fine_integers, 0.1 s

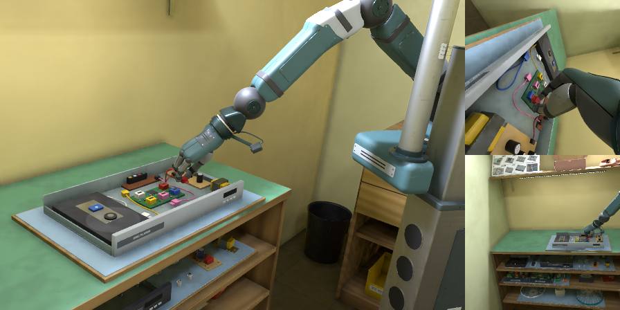R 108 667 64, 42 23 -88, -49 87 0, 4, tips 15 33 125, 16 60 126, 7 44 68. Base. Camera -882 891 490, 89 -31 -33, -29 -95 10
10775,66699,6445,-6666,25715,1716,353,1526,3348,12453,1579,6038,12580,676,4363,6784,0,0,0

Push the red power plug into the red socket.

12569,69780,6155,-6956,24847,2099,17,1574,4001,12252,1576,5479,12380,669,4357,6764,2,0,2
